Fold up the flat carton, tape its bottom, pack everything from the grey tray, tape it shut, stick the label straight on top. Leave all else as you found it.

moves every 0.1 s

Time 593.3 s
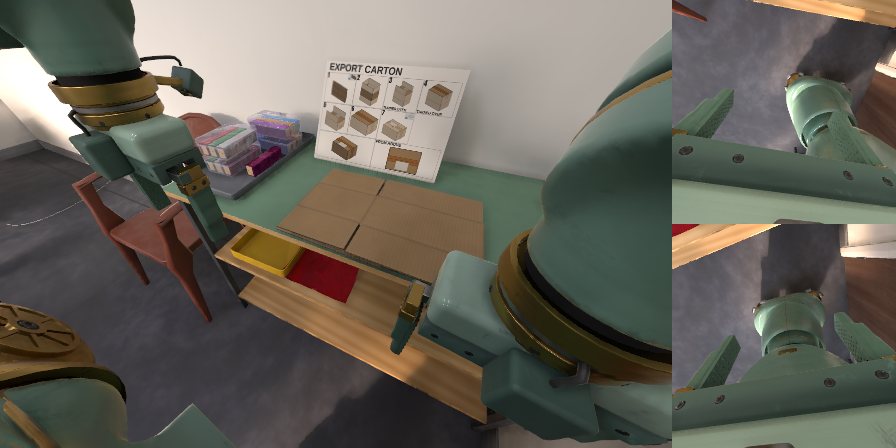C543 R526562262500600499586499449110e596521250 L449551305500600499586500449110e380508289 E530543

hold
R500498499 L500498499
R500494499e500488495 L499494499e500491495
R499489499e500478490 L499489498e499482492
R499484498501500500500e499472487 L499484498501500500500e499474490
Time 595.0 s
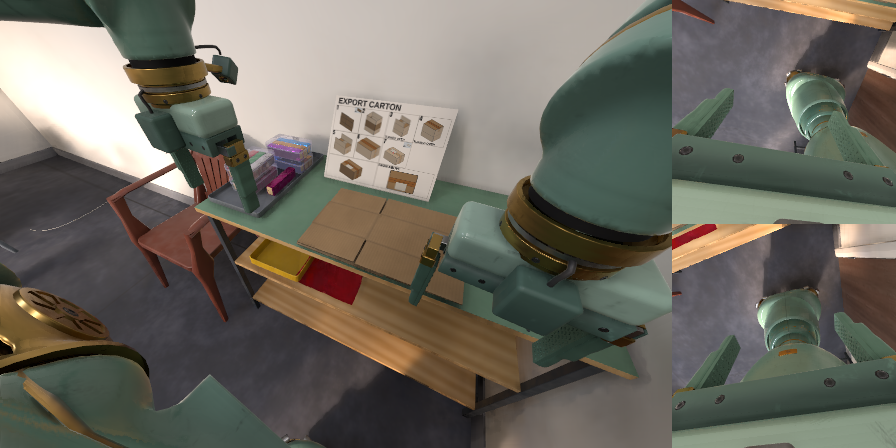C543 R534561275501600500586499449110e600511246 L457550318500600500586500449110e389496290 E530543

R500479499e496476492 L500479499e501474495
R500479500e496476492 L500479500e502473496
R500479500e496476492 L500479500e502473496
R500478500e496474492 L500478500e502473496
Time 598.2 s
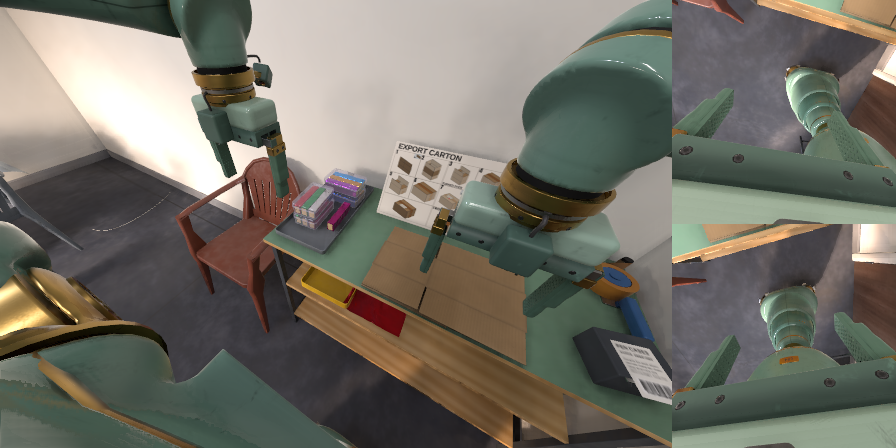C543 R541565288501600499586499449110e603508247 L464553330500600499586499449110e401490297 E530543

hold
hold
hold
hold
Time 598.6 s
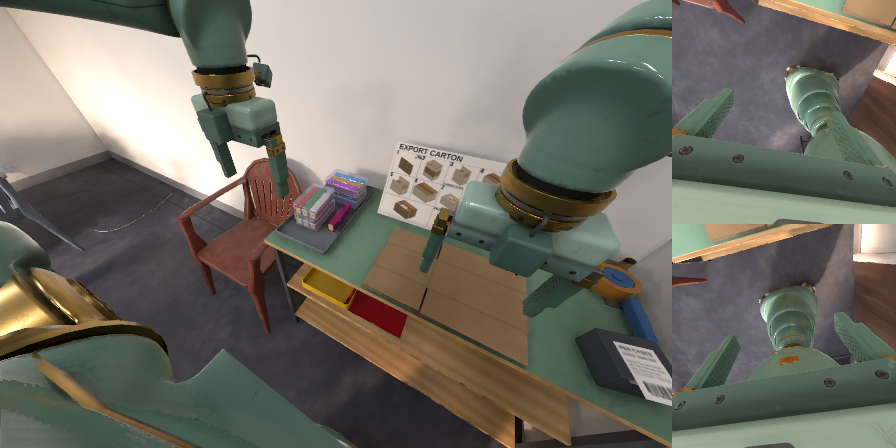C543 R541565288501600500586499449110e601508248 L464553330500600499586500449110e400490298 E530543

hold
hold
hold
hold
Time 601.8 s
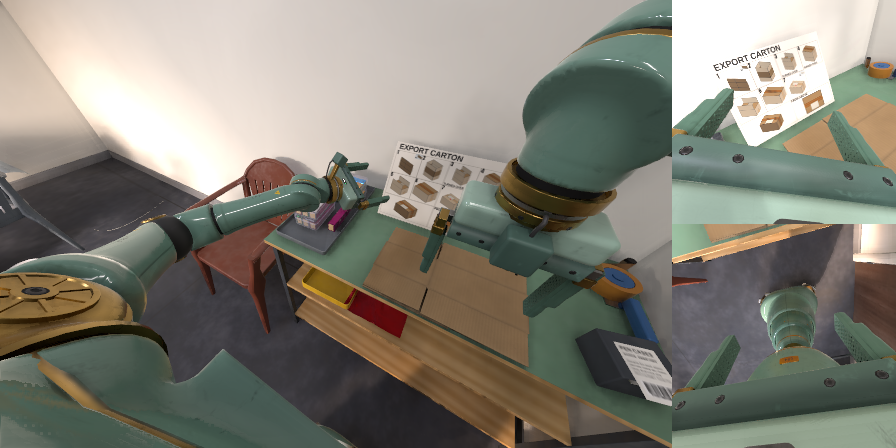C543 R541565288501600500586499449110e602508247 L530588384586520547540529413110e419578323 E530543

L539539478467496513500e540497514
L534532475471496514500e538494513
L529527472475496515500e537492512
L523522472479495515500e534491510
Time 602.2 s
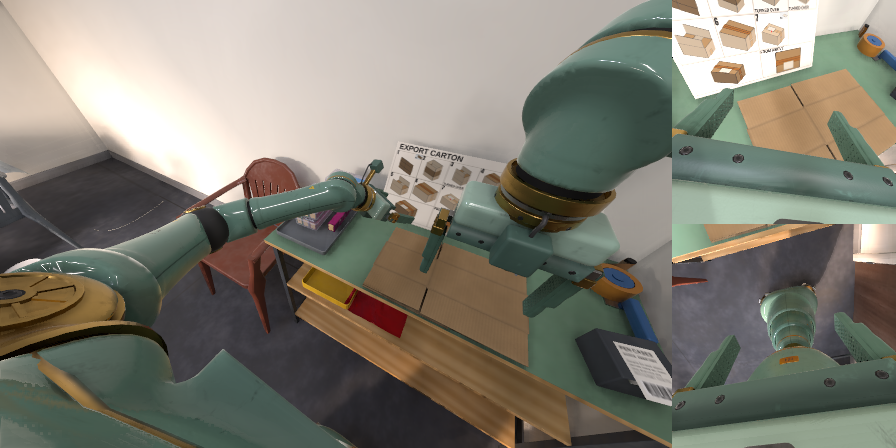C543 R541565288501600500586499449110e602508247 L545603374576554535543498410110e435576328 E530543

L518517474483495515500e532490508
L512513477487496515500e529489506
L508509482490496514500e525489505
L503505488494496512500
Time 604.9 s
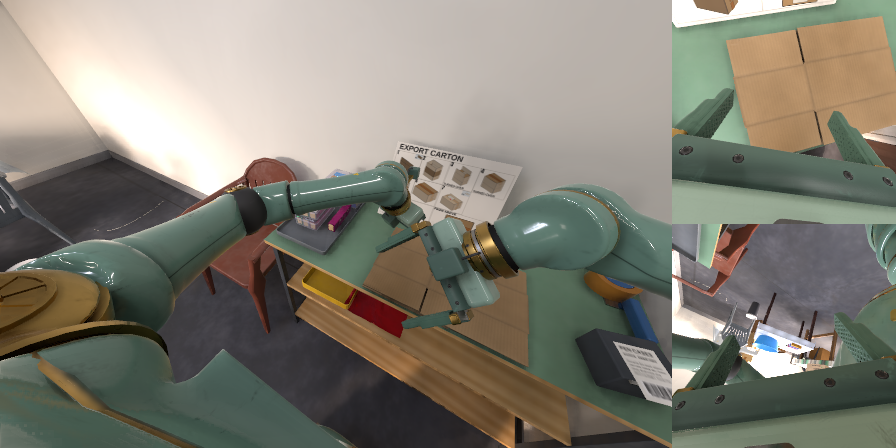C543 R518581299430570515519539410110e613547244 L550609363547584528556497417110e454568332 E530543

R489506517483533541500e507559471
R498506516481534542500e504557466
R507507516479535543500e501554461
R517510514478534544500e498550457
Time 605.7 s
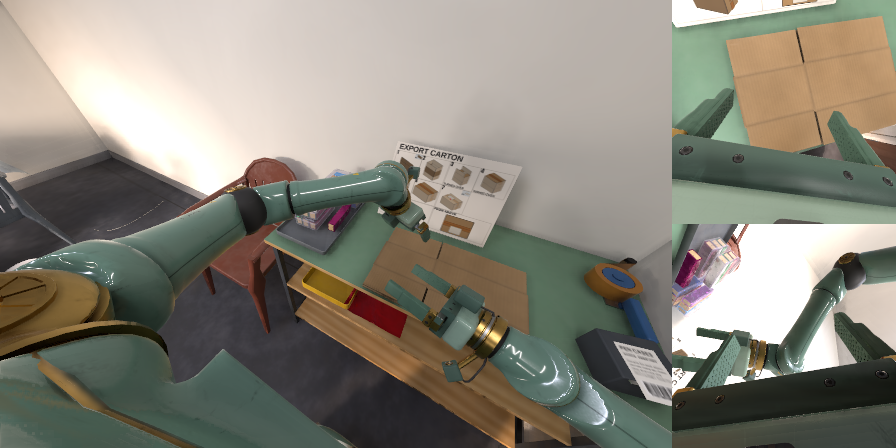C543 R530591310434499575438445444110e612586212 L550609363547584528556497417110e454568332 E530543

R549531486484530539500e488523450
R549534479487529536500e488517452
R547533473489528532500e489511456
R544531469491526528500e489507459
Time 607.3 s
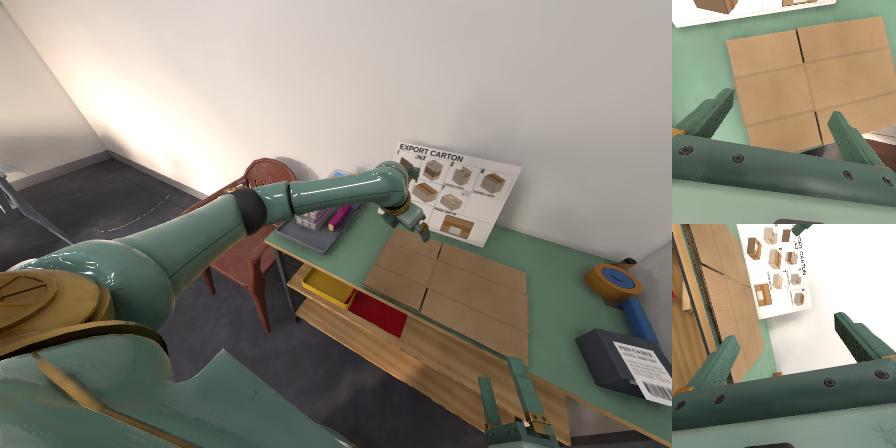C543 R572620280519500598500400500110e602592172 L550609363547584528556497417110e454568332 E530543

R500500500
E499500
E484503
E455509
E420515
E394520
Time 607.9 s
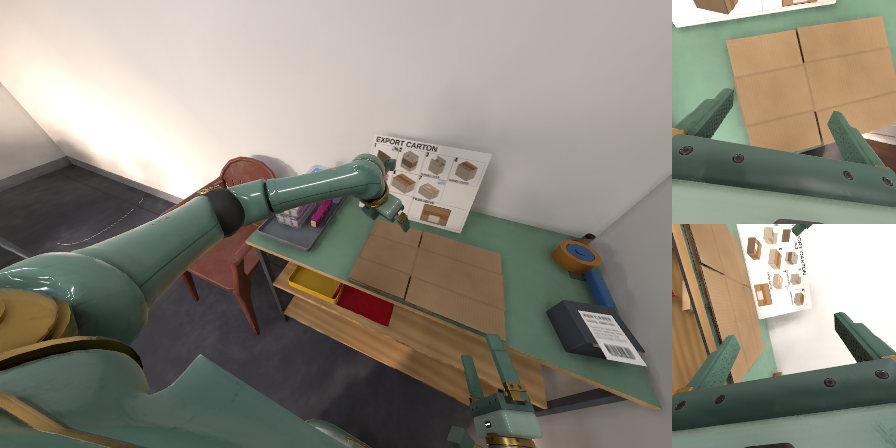C545 R564620290504500600500400500110e610592188 L530609369542584535567497426110e439568325 E522545

E385522
E395520
E425514
hold
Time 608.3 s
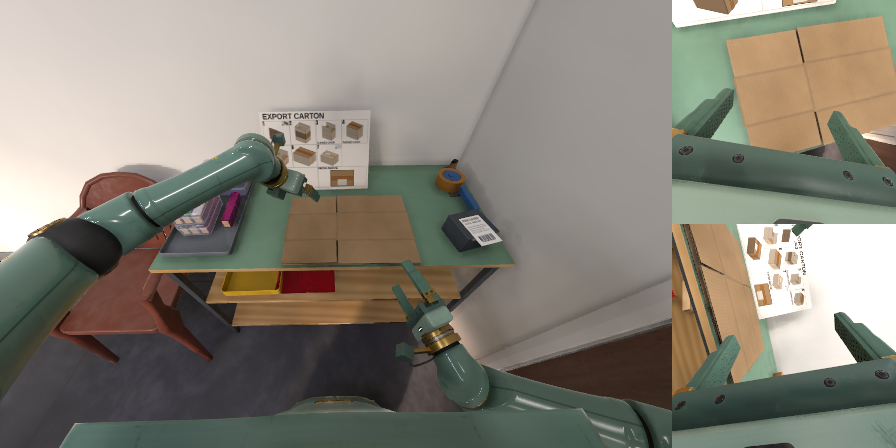C549 R531618314461500592500400500110e616590241 L467607371523584549592497462110e404566292 E497549

hold
hold
hold
hold
hold
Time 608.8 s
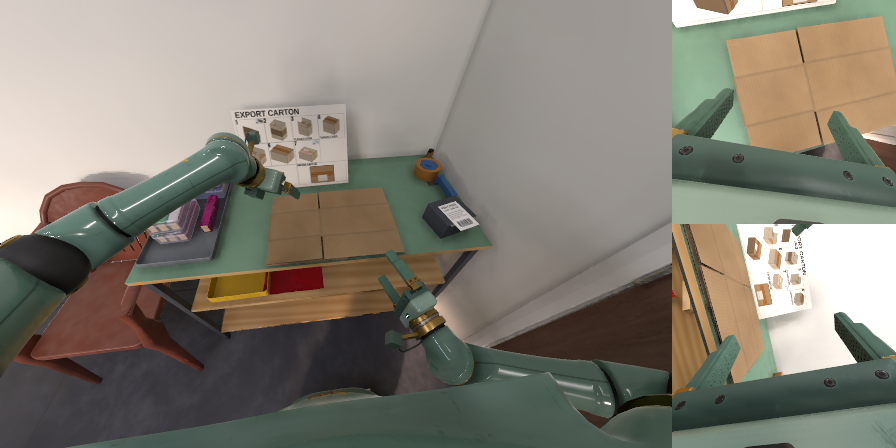C550 R526618316456500590500400500110e615590249 L458607369520584551595497468110e400566286 E493550

L500503500500500500480
L500521499
L501543499500499500500
L502559499
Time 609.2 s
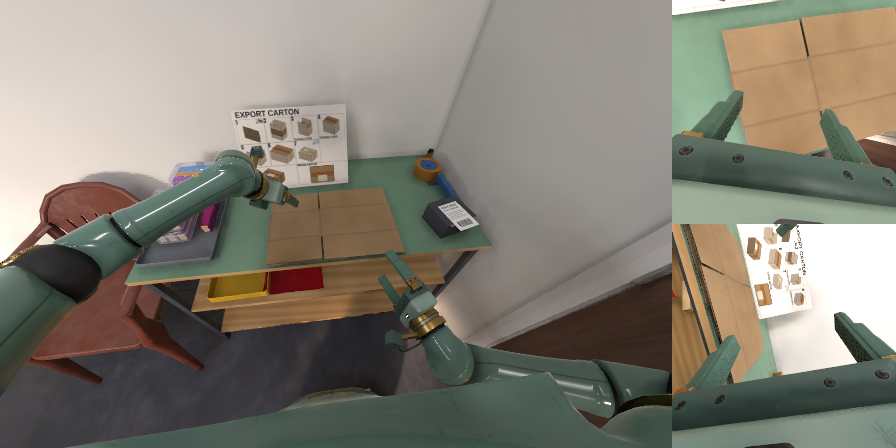C550 R526618316456500590500400500110e615590249 L459619369520584551595497469090e402570285 E493550

L502565499500499501500
L501564498
L501559498
L500548499
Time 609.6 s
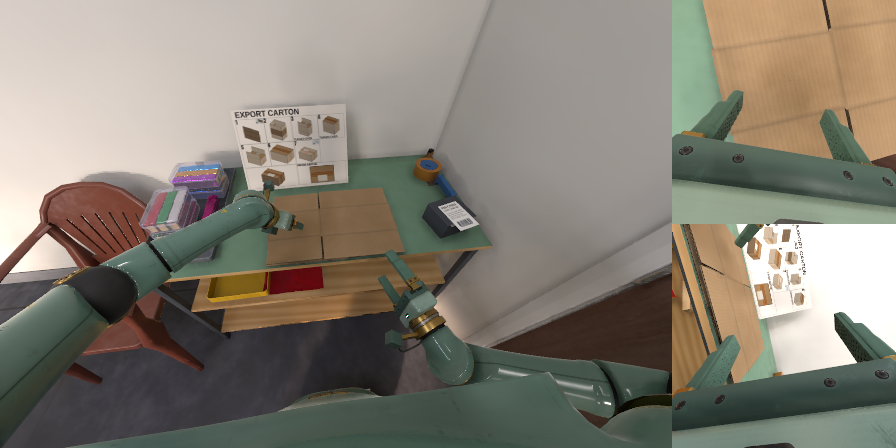C550 R526618316456500590500400500110e615590249 L459644368519584550595497469090e409581282 E493550

L500539499
L500529499
L500522499500500500500
L500511500
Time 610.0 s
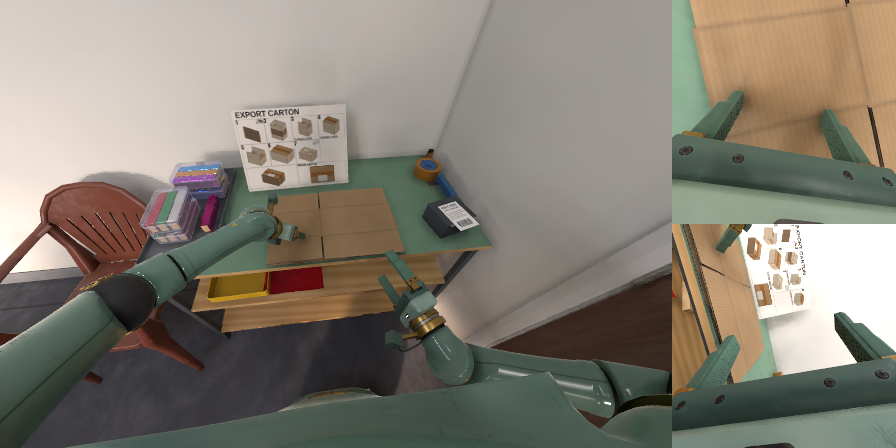C550 R526618316456500590500400500110e615590249 L459654369520584551595496469089e414585282 E493550

hold
hold
L499507499
L500506496
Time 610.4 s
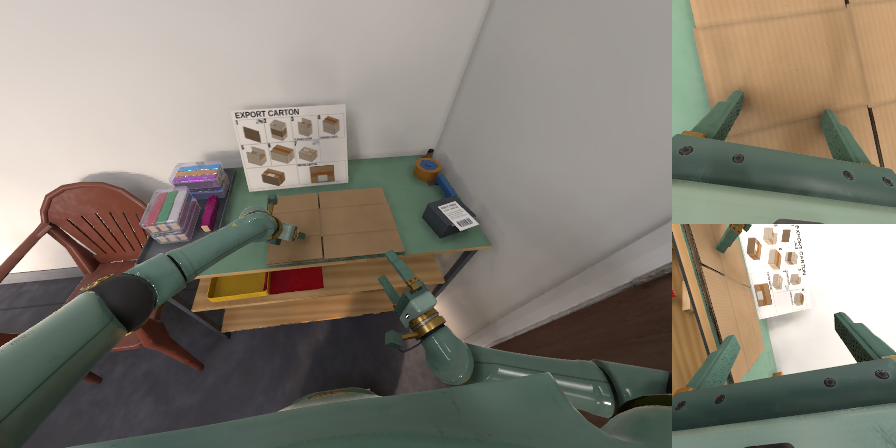C550 R526618316456500590500400500110e615590249 L459654369520584551595496469089e414585281 E493550

L505506478496500502500e491503494
L512507457492501503500e484506488
L515507445491501504500e483508485
R500502499500500500460 L514503447492502504460
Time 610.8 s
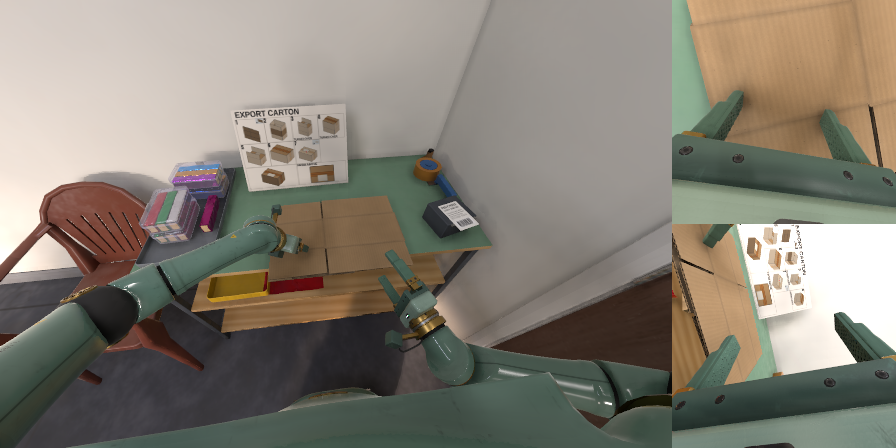C550 R526618316455500590500400500110e615590249 L464654353517588544595497469088e408587277 E493550

R500520497500500500460 L510486464496503504460
R501541493500500500460 L506467480501504506467
R501556490500500500462 L510464480511509511500
R501562489 L516475470520514518500
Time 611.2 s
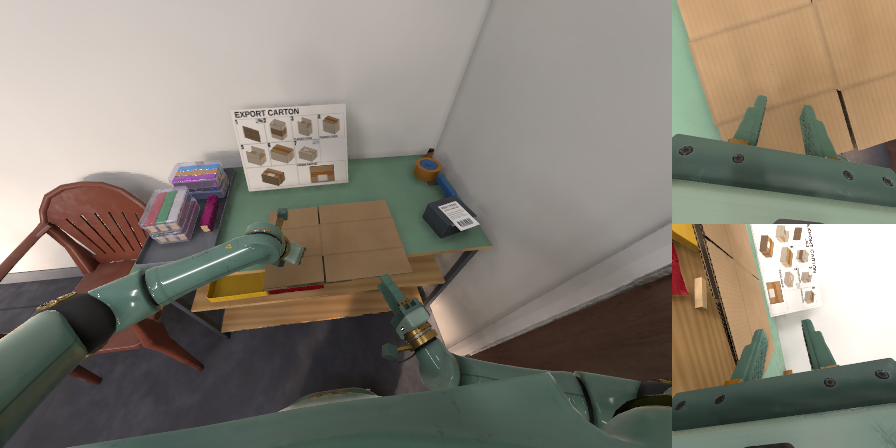C550 R526636313455499590500400499040e611595246 L468644341511586550591511461040e403586274 E493550

R500558489 L519485464524516521500
R501548491499499500500e478516500 L520486464525517521500e504515486
R500530495 L522486462526517522500e507516487
R500510499 L522486463526517521500
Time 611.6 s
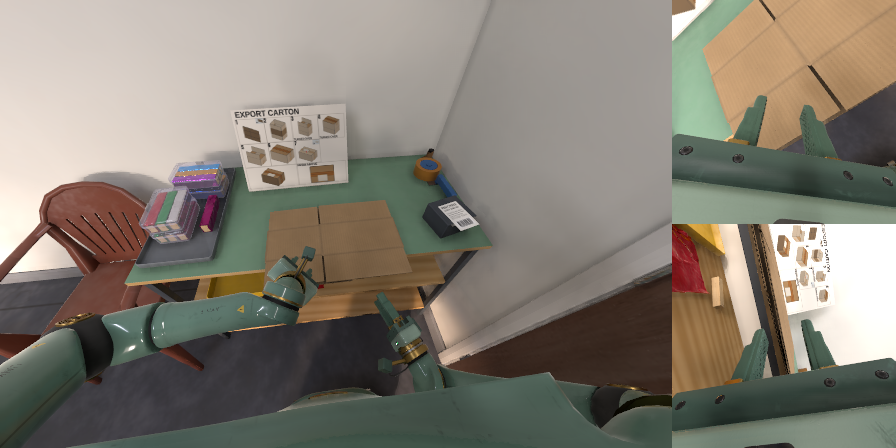C550 R526652310454499589501400499040e602602246 L476638326503565576571552452040e404592268 E493550

L522487463526517521500
L522489463526517521500
L519498467526517521500e512509495
L515509473527518522500e512506500
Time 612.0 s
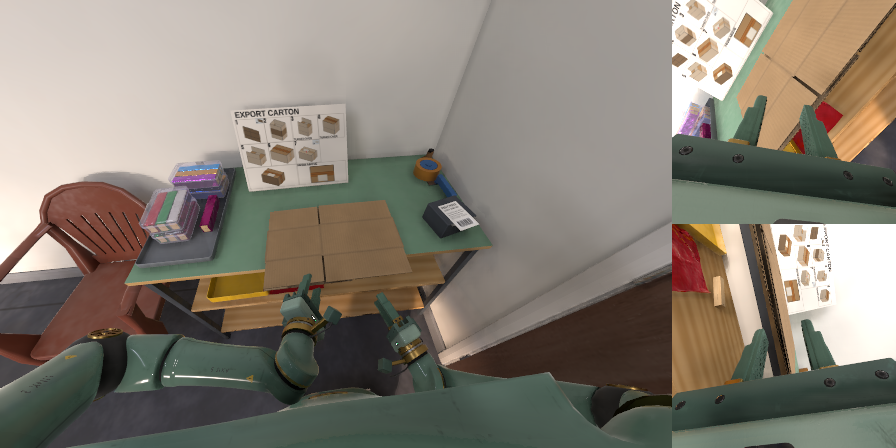C550 R526652310455500589500400500040e602602246 L484636312509535593539585464040e408598264 E493550

L511521480527518522500e514505502
L508531485525517521500e517507501
L506534488523516519500e519508499
L505531490520514517500e519508497
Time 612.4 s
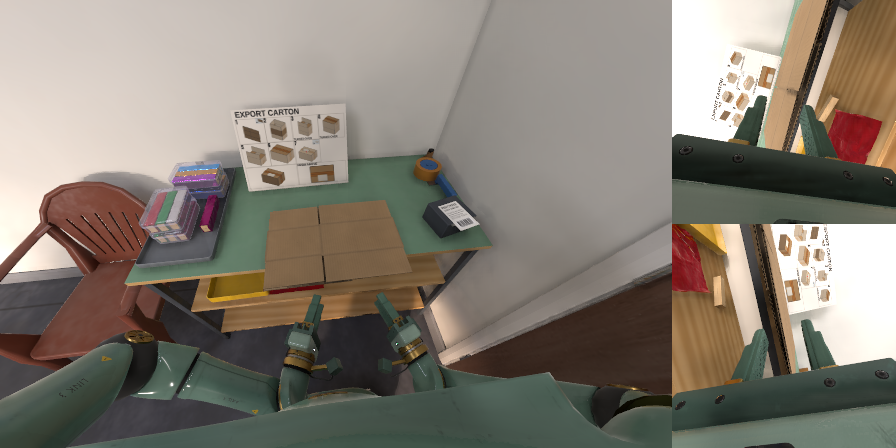C550 R526652310455500589500400500040e602602246 L487648306526505596506600493040e415601264 E493550

L502519494512509510500
hold
hold
hold
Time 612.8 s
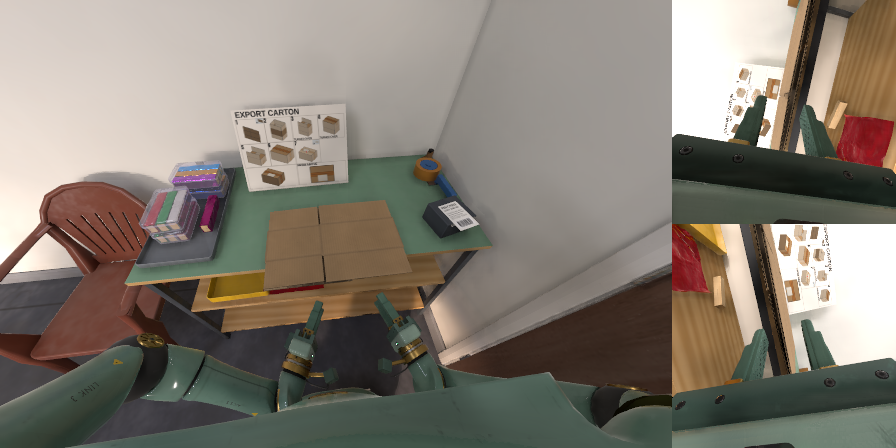C550 R526652310455500589500400500040e602602246 L487652305532500595500600500040e418603263 E493550

hold
L500500500
R496503511 L496503511500499500500
R489509531500499500500 L489509530
R486511544 L485511543500499500500
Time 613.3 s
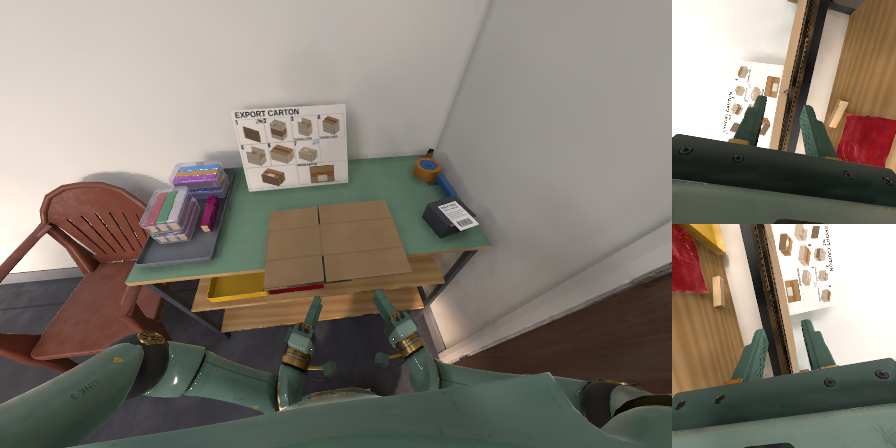C550 R524654315454500589500400500040e599604249 L485654311531500595500600500040e419602265 E493550

R488508545 L487508544e506491516
R492503540 L491503539499499501500e507491516
R495501537 L494501536e507492514
R497501529 L496500528e506494510
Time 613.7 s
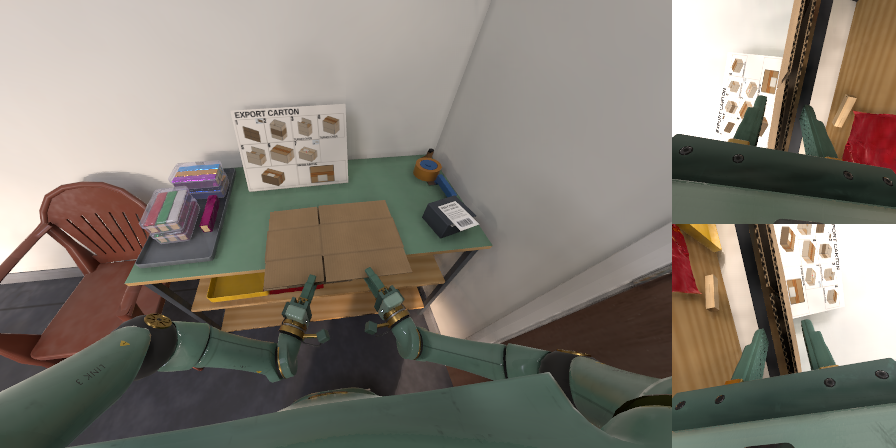C550 R520656333453499588500400499040e591606259 L481656328530500596500600500040e421598271 E493550

R498500514 L498500513e503497505
L499500503500500500460e501499502
hold
hold
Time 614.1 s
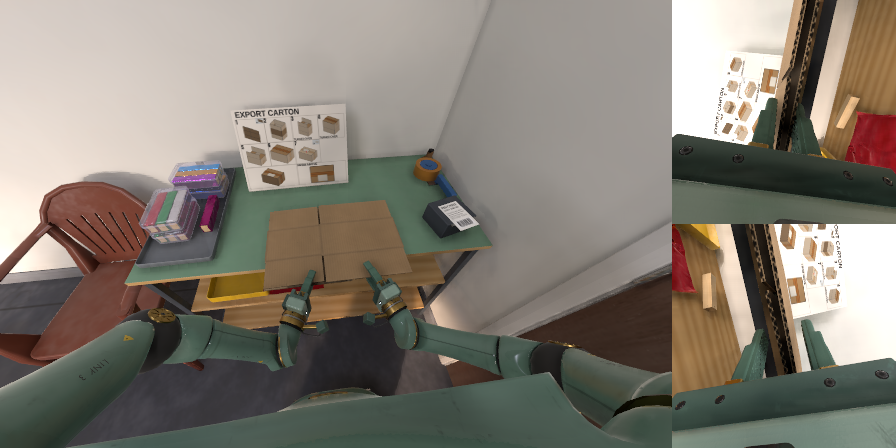C550 R519656337453500588500400500040e590606261 L481656331530500596500600500012e422598272 E493550

hold
R500492500
R499478499
R494469499
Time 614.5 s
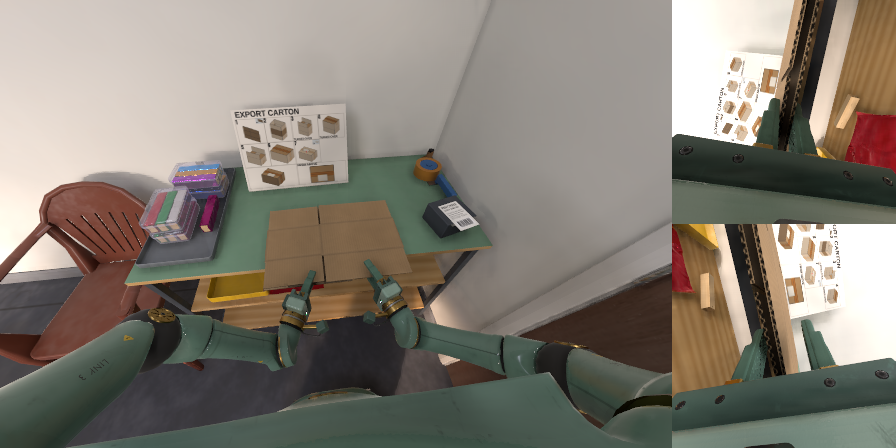C550 R519652336454500589500400500040e593604260 L481656331530500595500600500011e422597272 E493550

R486467498
R475473496 L500501499
R464482495
R458489495
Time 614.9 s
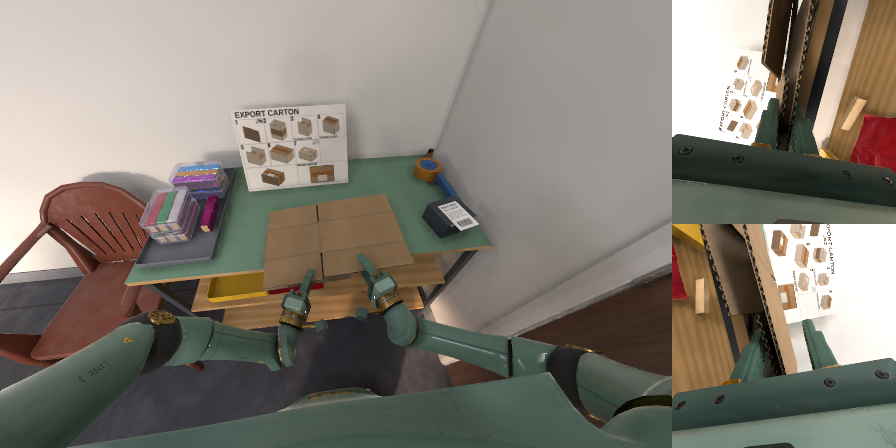C550 R512644335455502589498400502042e593605259 L480654332528496596502600504014e422598271 E493550

R457492495e473511506
R467493497
R482493500
hold
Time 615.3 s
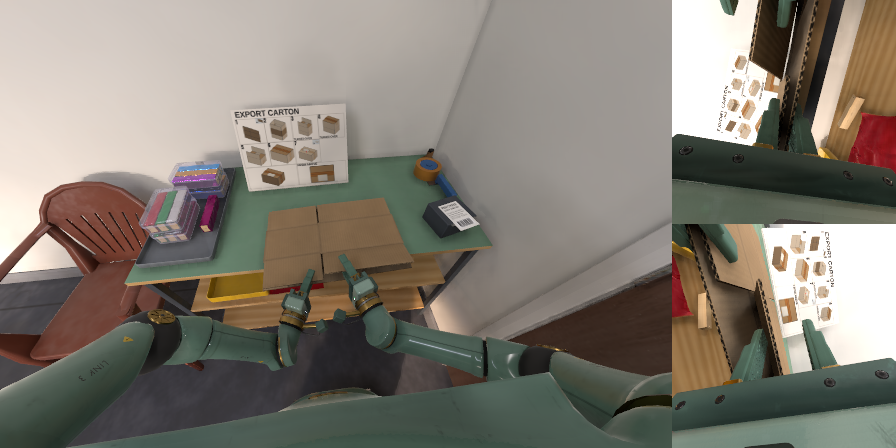C550 R500642334454501589499400501042e585608260 L480655332528497596501600502012e423598271 E493550

R497496500
hold
R505496502
R520496505
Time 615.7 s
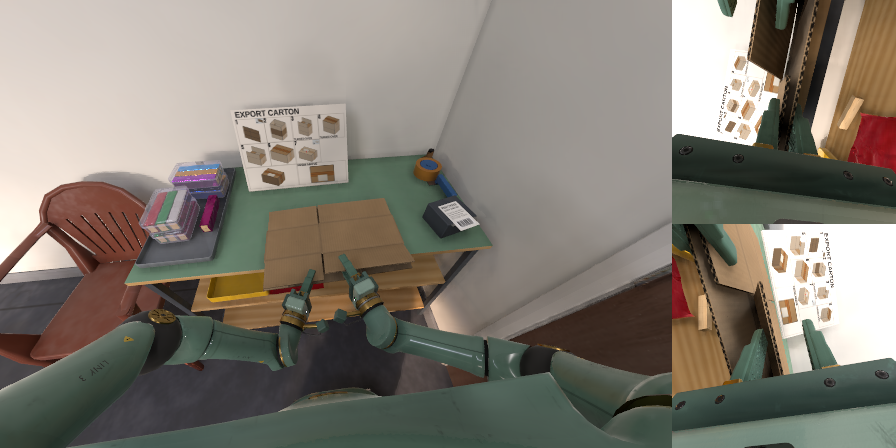C550 R501642334453501588500400502042e586608260 L481655332529498596501600502011e423598271 E493550

R534496509502499500500
R542496511502499500500
R543497512500499500492
R544499512497500499500
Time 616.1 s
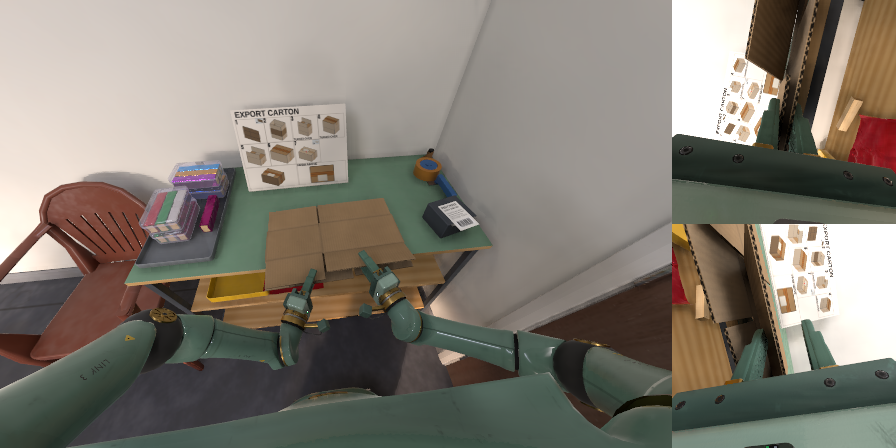C550 R517642337451503587500400503035e597602260 L482655332529498596502600502012e423598272 E493550

R541503513490501498500
R532508513480502496500e526477506
R523511511475502495500e522476511
R517511507474501495500e518476517
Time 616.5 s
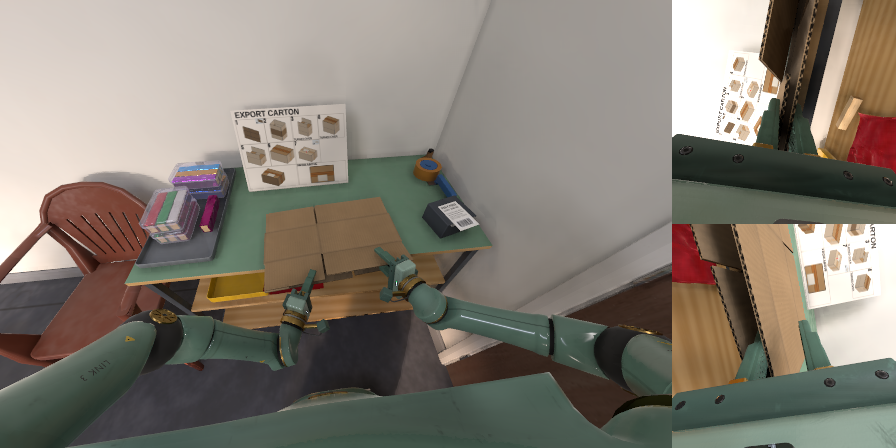C550 R528647341452531582495406532034e607593263 L481656332529499596501600501011e423598272 E493550

R513509504480501497500
R507504502490500498500
R503501501497500499466
hold
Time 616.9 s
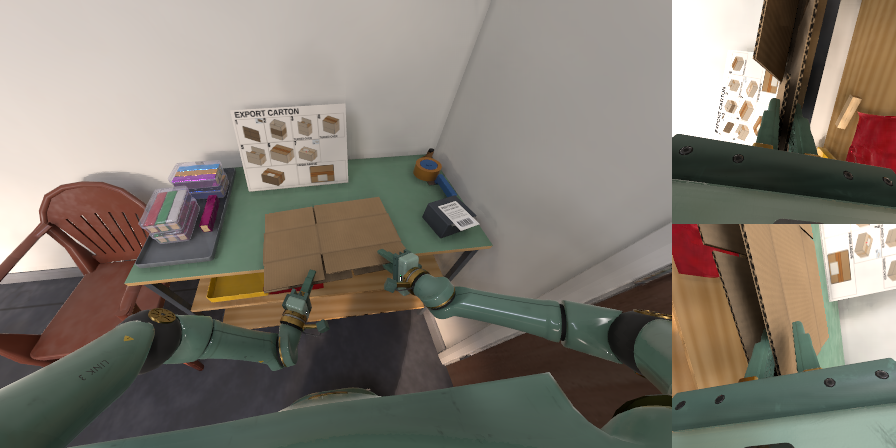C550 R530648341453543577493411545007e611588267 L481655332529499596501600501011e423598272 E493550

hold
hold
hold
hold
R501498502494500499500 L501501501499500501516
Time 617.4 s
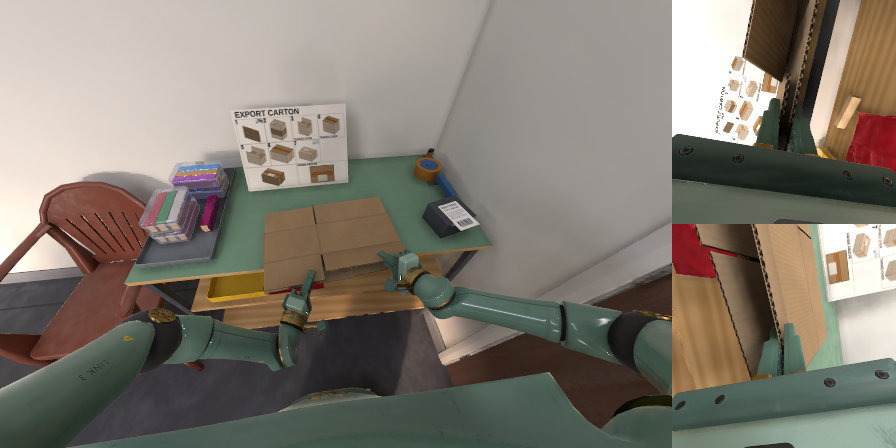C550 R530648342453542577493411545003e611588267 L481656331529499596500600500012e423598272 E493550

R500496503490500498500 L505500503499499501500
L521499506
L538500507
R501502498497500500500 L547500507
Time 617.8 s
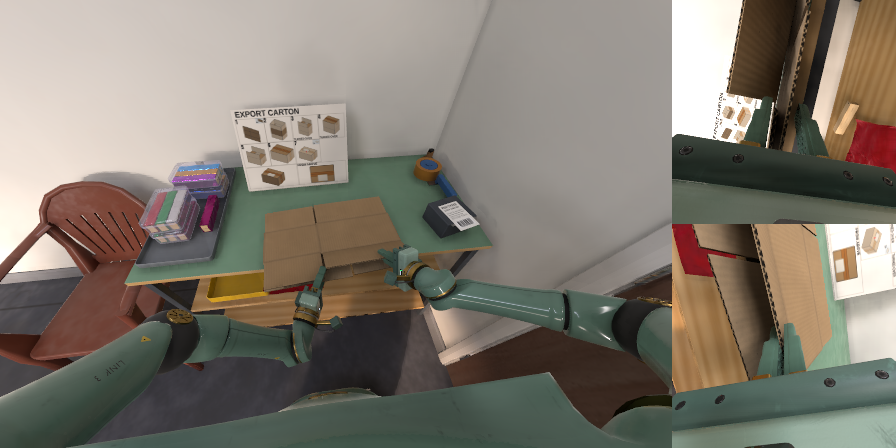C550 R530647342454548574492414551003e612584270 L492656334528500596500600500027e430599272 E493550

L545500506
L528501504e529501498
R500499499500500499500 L510503501499500500485
R498492497508500501500 L500502500
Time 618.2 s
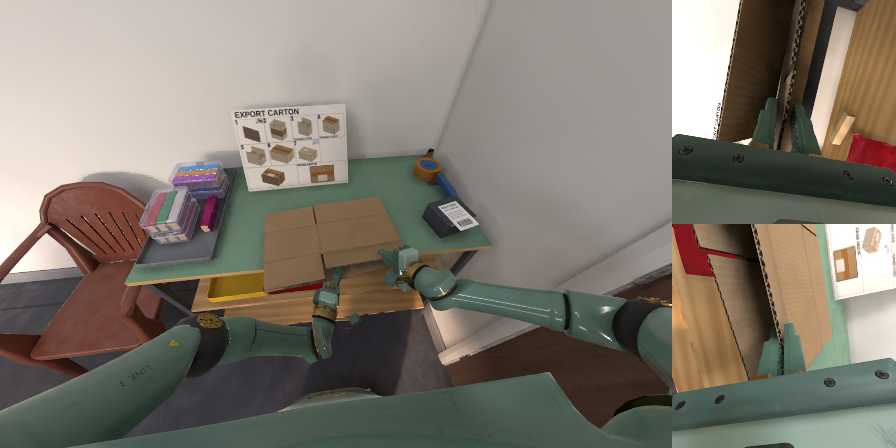C550 R530646342453547575492413549003e612584270 L501657335528501596500600500012e442600271 E493550

R496483495517500502500 L499502499
R493475493522500503500 L500501499
R491472494522499503500 L497502499
R492477496515499503500 L481501498
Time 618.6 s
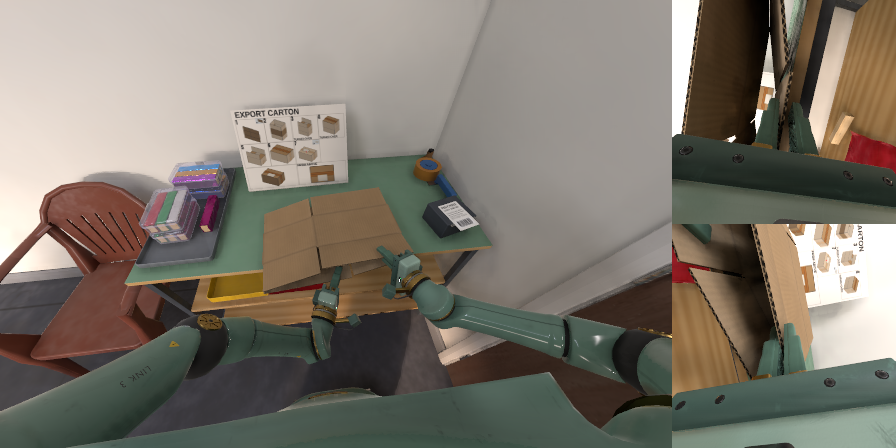C550 R528637340452522585496403523003e610591261 L500657335528501596500600499013e441600270 E493550

R494483498509499502500 L462501496
R496485499506500501500 L451500494
R496486499505501501500e501499501 L448500493e459493502
R498486499504501502500 L450500494e461494498
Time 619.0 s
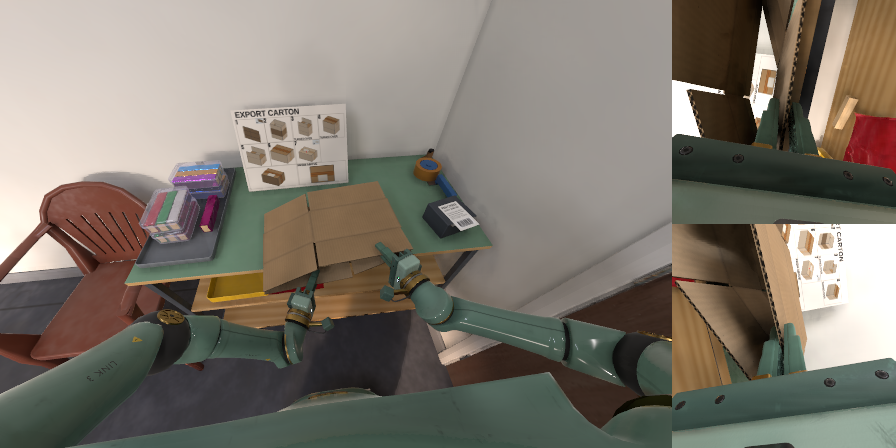C550 R526632339452516587496401516003e610591261 L481657333528501596500600499013e426599271 E493550

R497489499503500502500 L455500495e464496493
R499492500502500502500 L470500496
L487500498500499500487
hold
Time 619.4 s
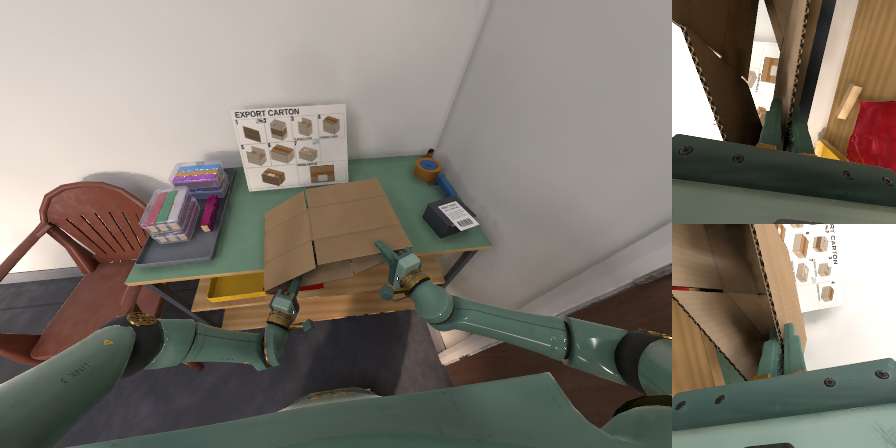C550 R525630339452514587497401515003e611591261 L472657332528500596500600500004e416597270 E493550

hold
hold
hold
hold
hold
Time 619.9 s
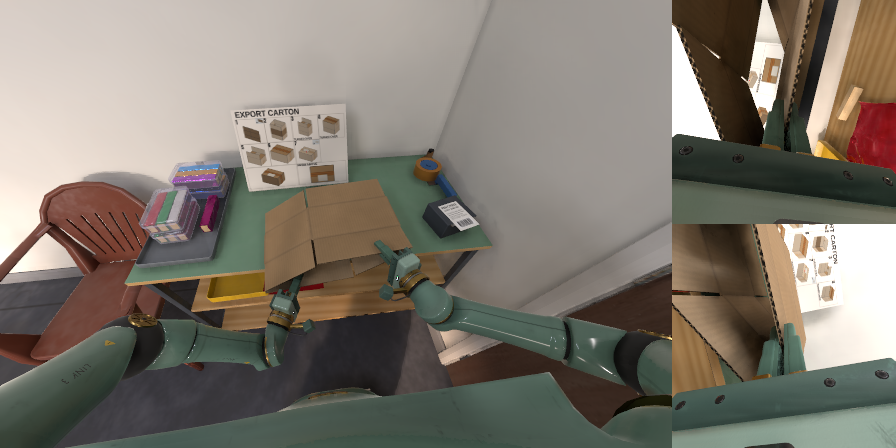C550 R525630339452514587498401515003e610591261 L472657332528500596501600500003e416597269 E493550

R490490498504500501500 L499501499
R477481496508500501500 L500501498
R466475494510500502500 L502501498
R460473493510500501500 L504500498
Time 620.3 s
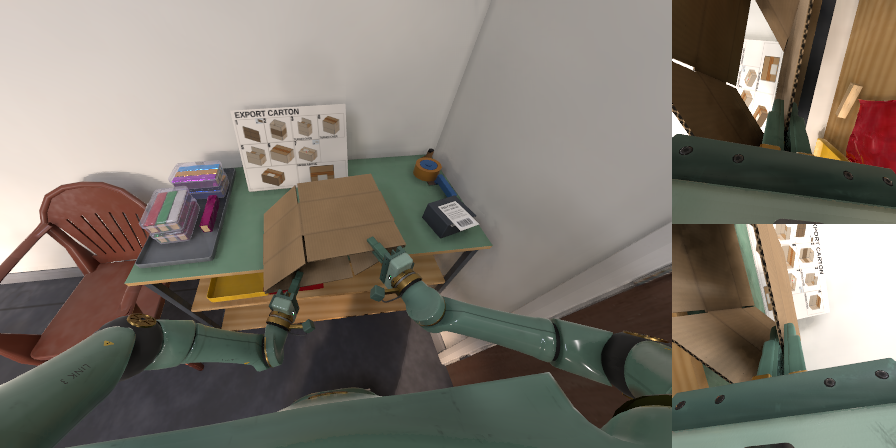C550 R518623338451505587500400506003e607595261 L471657332527501596500600499003e416597269 E493550

R453474492506500500500
R445476491e464521511 L504498498501501500500
R439482490500500499500e455522512
R438490491e450521511
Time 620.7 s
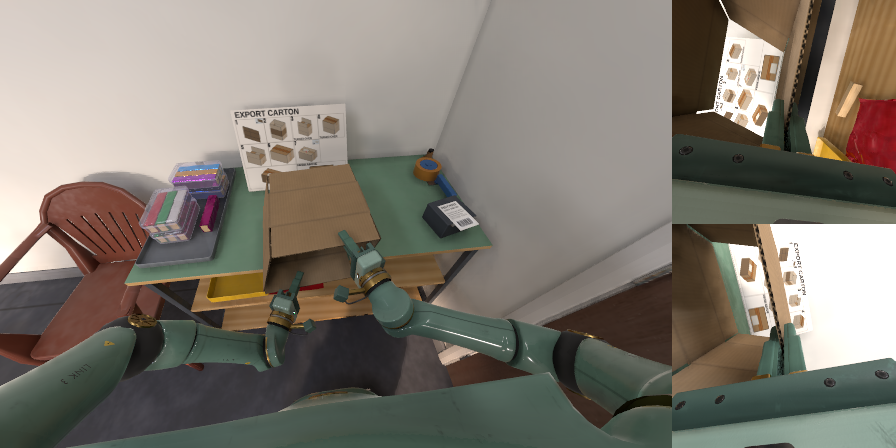C550 R497611335452499588501400499003e592603264 L471657332526501596500600499003e416598270 E493550

R437500491e445519508
R438509491498499499500e444516505
R439518492e443512502
R442525493e445508500
